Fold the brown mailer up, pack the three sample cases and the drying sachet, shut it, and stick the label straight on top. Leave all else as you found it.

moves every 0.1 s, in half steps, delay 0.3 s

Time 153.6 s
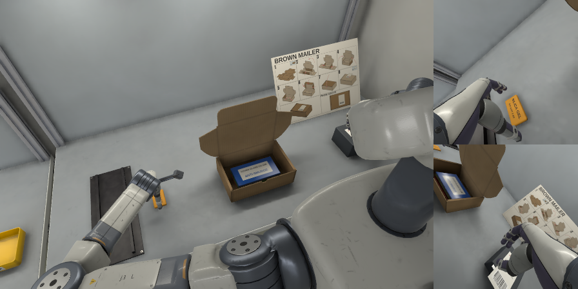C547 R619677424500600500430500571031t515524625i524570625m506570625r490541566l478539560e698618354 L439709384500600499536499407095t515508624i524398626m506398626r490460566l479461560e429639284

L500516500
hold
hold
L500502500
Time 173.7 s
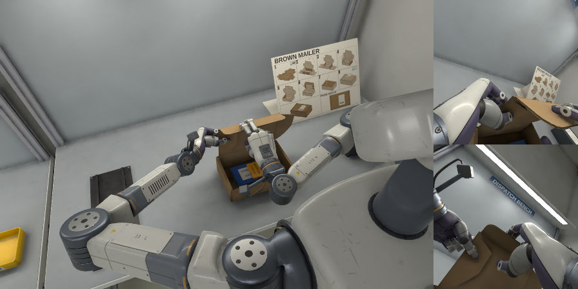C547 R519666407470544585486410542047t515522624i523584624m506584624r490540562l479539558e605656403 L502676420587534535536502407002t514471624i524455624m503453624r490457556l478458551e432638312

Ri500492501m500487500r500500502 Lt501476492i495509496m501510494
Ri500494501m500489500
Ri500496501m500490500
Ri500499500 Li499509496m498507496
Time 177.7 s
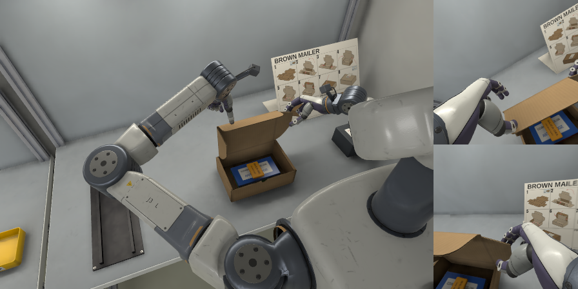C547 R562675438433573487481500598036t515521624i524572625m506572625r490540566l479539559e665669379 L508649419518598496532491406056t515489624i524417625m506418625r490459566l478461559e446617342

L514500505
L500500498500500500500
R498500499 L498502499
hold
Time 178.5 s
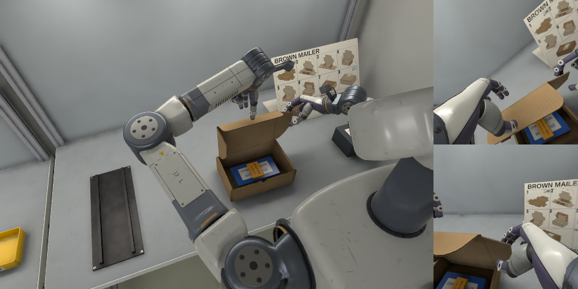C547 R562675438433573487481500598036t515521624i524572625m506572625r490540566l479539559e665669379 L522650424504599486532486406056t515489624i524417625m506418625r490459566l478461559e462612357

hold
hold
L500522502
L499540502
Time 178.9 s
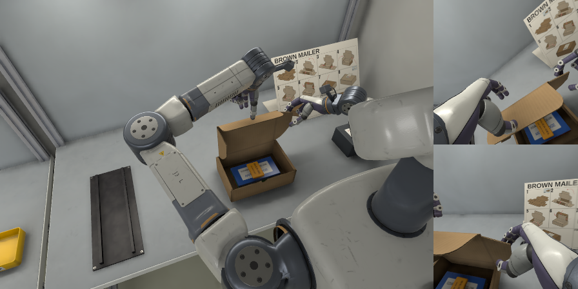C547 R562675438433573487481500598036t515521624i524572625m506572625r490540566l479539559e665669379 L522650423504599487532486406056t515489624i524417625m506418625r490459566l478461559e462611356

L499540502
L500530500
L501526498
L500526500
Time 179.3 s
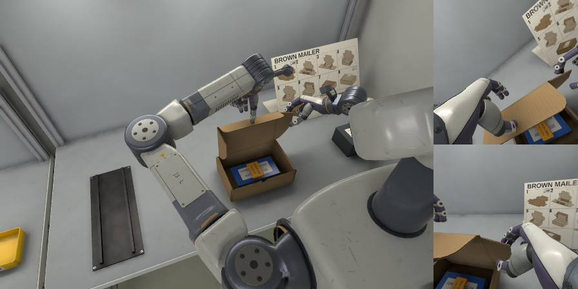C547 R562675438433573487481500598036t515521624i524572625m506572625r490540566l479539559e665669379 L522655424504599486532486406056t515489624i524417625m506418625r490459566l478461559e462614357

R500500500 L499526502
R501500498 L497526505
R508500482 L498524509
R515500466500502502500 L498524509t499497501
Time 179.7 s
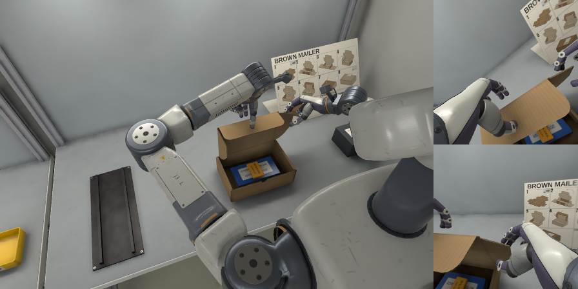C547 R562675438433573487481500598036t515521624i524572625m506572625r490540566l479539559e665669379 L522661424505599486532486406057t515490624i524417625m506418625r490459566l478461559e461617357

R514500454 L499516504
R504502448500504500500
R489502445500506500500i499499500 Lt500493500
R475502444502508501500 Lt501491500
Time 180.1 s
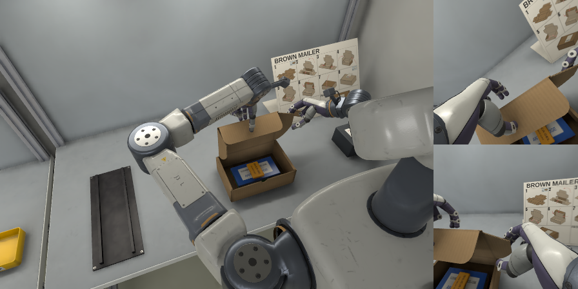C547 R563675434433573488482500598036t515521624i524572625m506573625r490540566l479539559e668669377 L522665425505599486532485406058t515491624i524417625m506418625r490459566l478461559e461620357

R464504453506510501500i500496500 Lt501490500
R463504464506510501500 Lt502490500
R475502479i500495500 Lt502490500
Ri500494499
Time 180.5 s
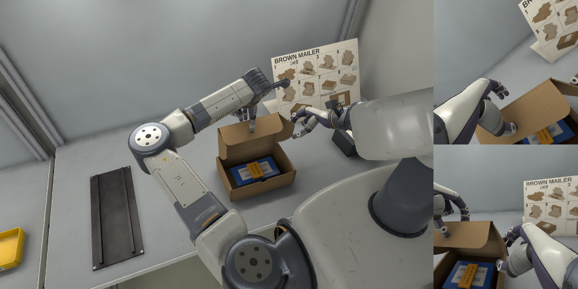C547 R561675422432573493488498599038t515521624i523576626m506573625r490540566l479539559e670672372 L522665425505599486532485406060t514493625i524417625m506418625r490459566l478461559e461620357

Ri500495499 Lt501490499
hold
Lt501497500i500505500m500505500
R500506498498494500500 L501508494502500501500t501501500
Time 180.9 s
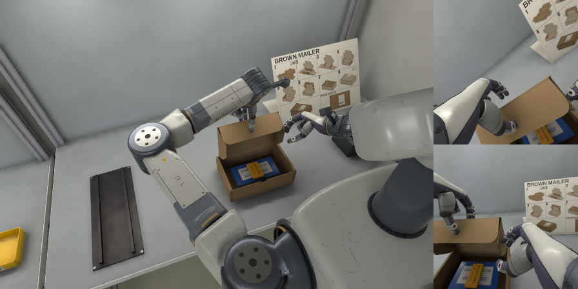C547 R558675418432573498492495600036t515521624i523572625m506573625r490540566l479539559e665677372 L522665425505599486532485406057t515490625i524417625m506418625r490459566l478461559e461620357

R503508493496490499500i501498500 L505508485504500501500t501502500i500505500
R506508490496488499500e521480501 L507508478i500505500m500505500e490496492
R506506490496488499500i501500500e521478501 L507508478504502501500i500505500
R506506490496488499500i501501500 L507506478t500498500i500499500m500499500
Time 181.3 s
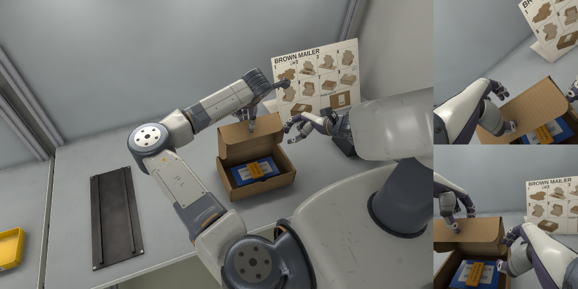C547 R558675418431573496490496599035t515521624i523571625m506573625r490540566l479539559e666676372 L522665424504599486532486406053t515489624i524421625m506422625r490459566l478461559e461620357

R506508490494488499500 L509506475502500501500t501491500i500501500m500501500r500500499
R506508490493486497500i500502500 L509508475502500501500r500500498l501500499
R506510490493486497500 L509508475504502501500t501491500i500504500m500504499l501500498
R507514488493482497500i500502500 L510514473507500503500r500500498
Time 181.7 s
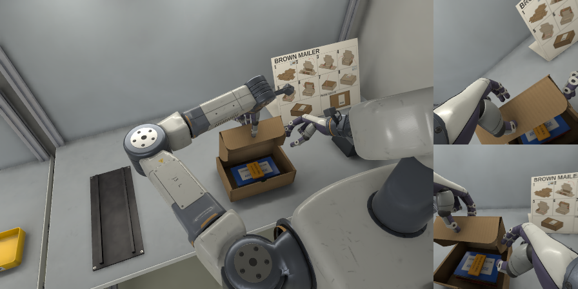C547 R559677415433573486480500598035t515521624i524570625m506573625r490540566l479539559e670672371 L524667419504599489531488406049t515489624i524425625m506425625r490459566l478461559e459620355

R509520486491480498500i500501501 L511518469509500504500t500495500i500504500m500504500l500500499
R509522486491478498500 L511520469511500504500t500496500
R509524486491478498500 L511522469511500504500t501495500i500504500m500503500l500500499
R505524488491478496500 L509526469511500504500t501494500m500503500r500500499
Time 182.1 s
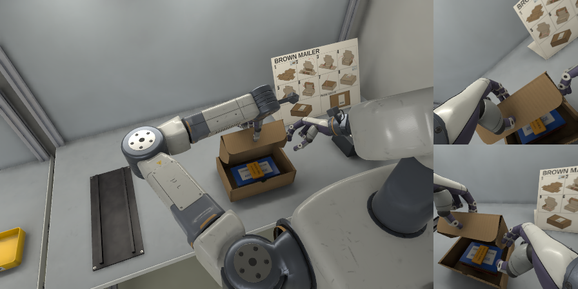C547 R561680412436573475469506595036t515521624i524572625m506573625r490540566l479539559e673669371 L525668413502600493531493405037t515480624i524428625m506428624r490459564l479460558e458620354

R504526491491478496500 L510528471511500504500t501493499
R504526493491478496500 L510530473511500504500r500500498l500500499
R511522495491480498500 L508530473512500505500r500499498l500499498
R532502505495488497500 L509532475512500505500r500499498e503514503
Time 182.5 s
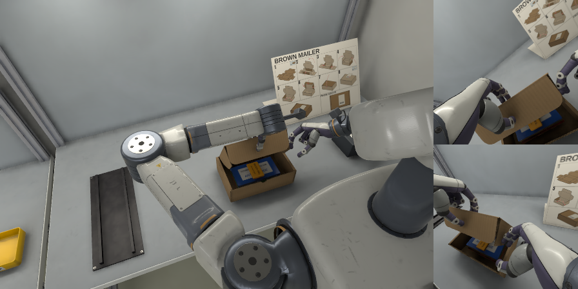C547 R563685409443572460454513588036t515521624i524573626m506573625r490540566l479539559e676666371 L528672407500600502531502405036t515481624i524430625m506430625r490459563l479460557e457623353

R553480516501498498500i500500499 L507534478514500505500t501495500i499500500m500501500r500499498l500499498e503514503
R557474524511508495500 L508534480514500505500t501496500i500499500
R549480523520514491500 L508534480514500505500t500497500
R536488522526518488500 L506534482514500505500r500500501l501501501
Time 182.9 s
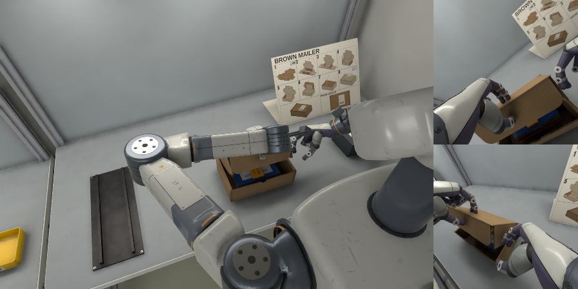C547 R569687408450571451445517581036t515521624i524572626m506573625r490540566l479539559e677664372 L529678402496599512531513406035t515481624i524431625m506430625r490459561l478460555e457626354

R527492520530520487500 L505534485515500505500t500496499m500500501r500501502l501501502
R525494519530520487500 L505534485515500505500t500496499r500501503
R525496517530518487500 L505534485514500505500t500494499m500501500l500500502
R525496517530518489500 L505538485512500505500t501490499i500502499m500503499r499500500l500500501
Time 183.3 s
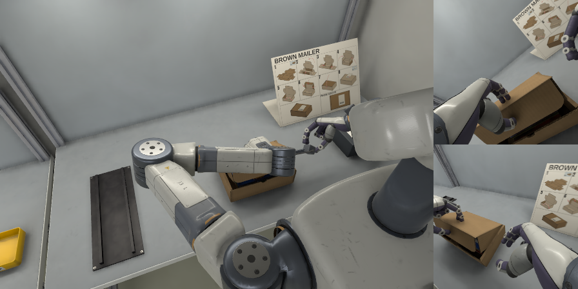C547 R578683413451581469455507589036t515521624i524572625m506573625r490540566l479539559e685654368 L531684398492597524530525408039t515484625i524430625m506430624r490458560l479460554e459630355

R523496517528518489500 L505540485511500504500t501489499i500503499m500505499r499499498l500500499e514524507
R513500513517512492500 L504538489
R504502507 L501534496r500500499
Lr500500501
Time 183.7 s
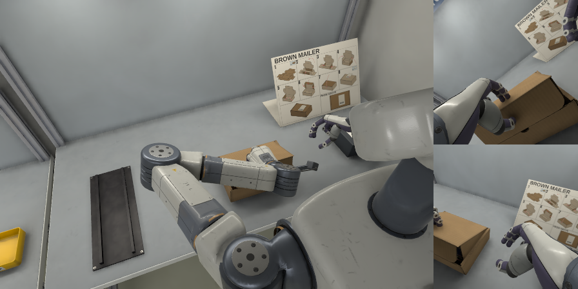C547 R584682418456590495468490594036t515521624i524572625m506573625r490540566l479539559e689650364 L532688395489593536529537412041t515482624i524427625m506424625r490459562l479460556e462636356

R499502504500500500500 Ll500500501
Lr500500501
Li499510499
hold
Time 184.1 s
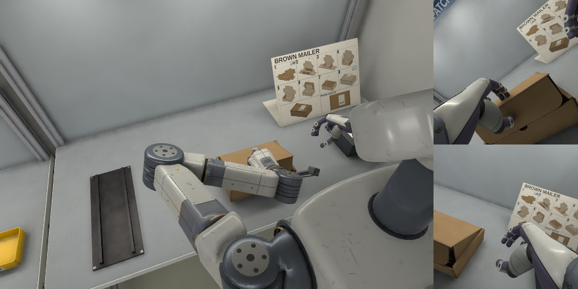C547 R585682419458591501471486595036t515521624i524572625m506573625r490540566l479539559e690650363 L532689394488591539529540413041t514478623i525423625m506421626r490459561l479460555e464637357

Lr500500501
R497502507
R498504509
R498504509
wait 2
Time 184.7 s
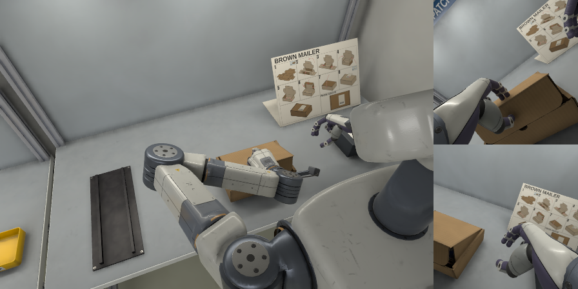C547 R585682419458591501471486595036t515521624i524572625m506573625r490540566l479539559e690650363 L532689394488591539529541413041t514478623i524423626m506421626r490459563l478460556e464637357

L500514500494500501500
L500498500497500503500
L500498502502502501500
L500502500509502502500t501494499i499507499m500508498
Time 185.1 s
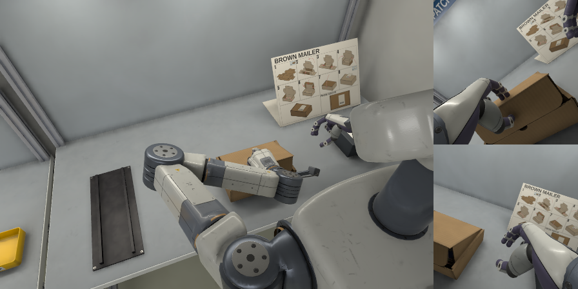C547 R585682419458591501471486595036t515521624i524572625m506573625r490540566l479539559e689651364 L532689394488591539529541413041t515478623i524423626m506421626r490459563l478460556e464637357

L500506498513500503500
L500510500514500505500m500505499
L499510504512500505500t500495499r500500499e514502509
L499510504511500504500
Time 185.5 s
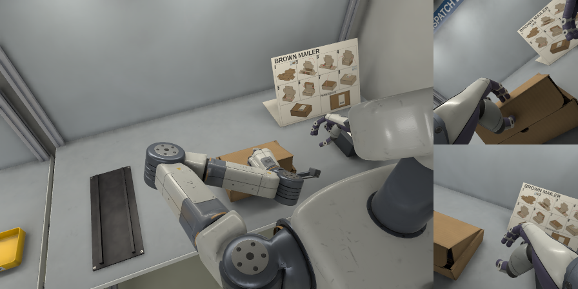C547 R585682420458591501471486595036t515521624i524572625m506573625r490540566l479539559e689651364 L532688394486589543528545415037t515480624i524428625m506427626r490459563l478460556e464637358

Ll501500499
L497510505r500500499
L497512505496500499500t501496500
L499516502491500498500r500500498l500500499
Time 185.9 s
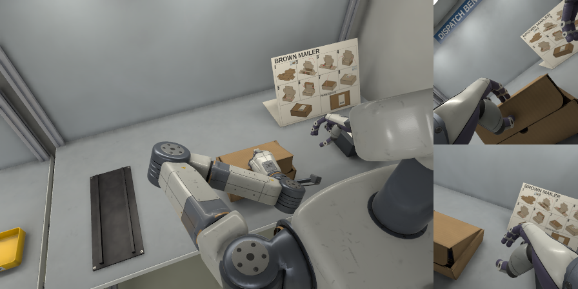C547 R585682419458591501471486595036t515521624i524572625m506573625r490540566l479539559e689651364 L532688394484585550526553419036t514479623i524428625m506427626r490459562l478460556e467638359

L499518502489500498500
L500522500487500497500t501495500l500499499
L500524500485500497500t501497500i500506499m500507499r500499499
L500526500485500495500r500499500
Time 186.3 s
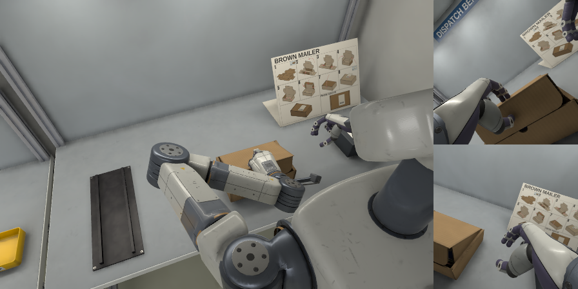C547 R585682419458591501471486595036t515521624i524572625m506573625r490540566l479539559e689651364 L532688394485586548527550418036t514478623i524427625m506426626r490459561l479460555e466638359

L500528500483500496500
L500530498483502496500r500500501l501501501
L500530498485502497500i499508499
Lr500501501
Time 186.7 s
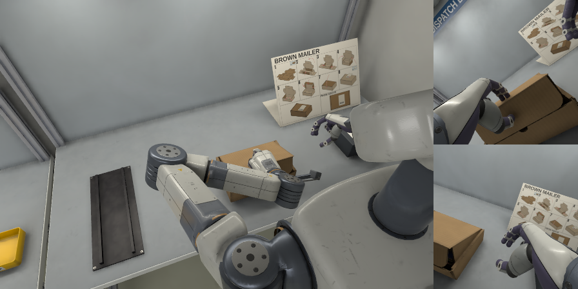C547 R585682419458591501471486595036t515521624i524572625m506573625r490540566l479539559e689651364 L532688393486589543528545415038t514478623i524425625m507424625r490458560l478459554e465638358

L500532500l500500501
Lr500500501
L500530498
L500524500496502499500e504500501
L500518500500500502500e507502504
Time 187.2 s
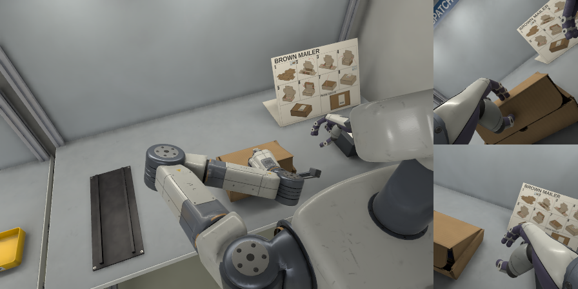C547 R585682419458591501471486595036t515521624i524572625m506573625r490540566l479539559e689651364 L532688393487591540529542414039t515477624i524424625m507422625r490459561l479460555e464638357

L500514500505500503500
L500510500507500504500
L500512500510502506500
L500514500512502505500
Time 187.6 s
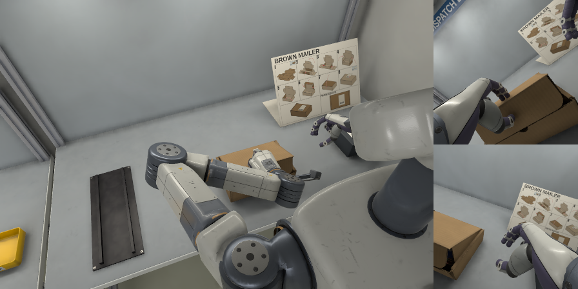C547 R585682419458591501471486595036t515521624i524572625m506573625r490540566l479539559e689650364 L532688393486589543528545415039t515478624i524425625m507423626r490459562l479460556e465637358

L500516500514500505500
L502516500515500505500
L507518503515502503500e496574474
L503518503515502505500i499508499e477626436
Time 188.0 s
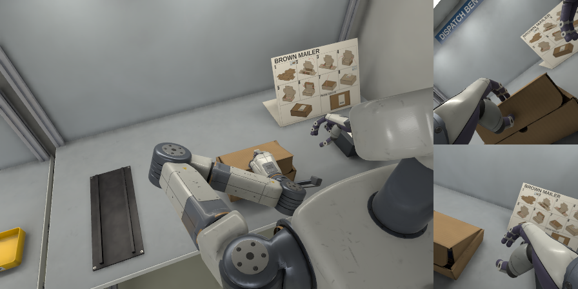C547 R585682419458591501471486595036t515521624i524572625m506573625r490540566l479539559e689650364 L532688393483584552526554420036t515477623i524426626m507425626r490459562l479460556e467639359

L495518503514500507500r500500499e484602442
L495520503514498509500e495556468
L496520507514500507500l500500499e502530483
L497510507515500505500i500503500m500503499e502520489
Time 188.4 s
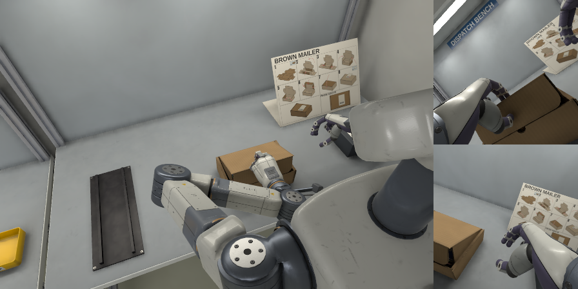C547 R585682419458591501471486595036t515521624i524572625m506573625r490540566l479539559e689650364 L533689393481577561524564427036t514476623i524425626m507425626r490459562l479460556e466653354

L497506503515500505500i500501500r500500499e504518489
L499506502514500505500r500499498l500499499
L497504503509500504500t500497500i500501500m500501500
Lt500499500m499500500
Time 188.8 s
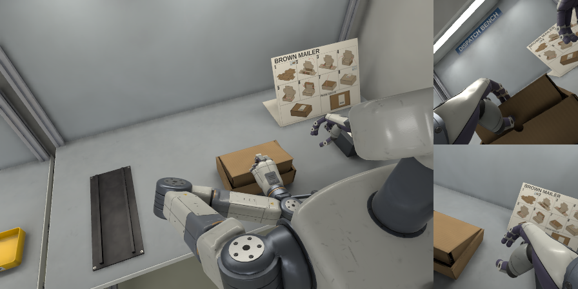C547 R585682420458591501471486595036t515521624i524572625m506573625r490540566l479539559e689651364 L532691394478570568522572434034t514479624i524431625m507430625r490459561l478460555e466661349

Li500500499r500501501l501501500
Lt500501500r500501502l501501501
Li500499500r500501503l501501502
Li500500501
Ll500500502
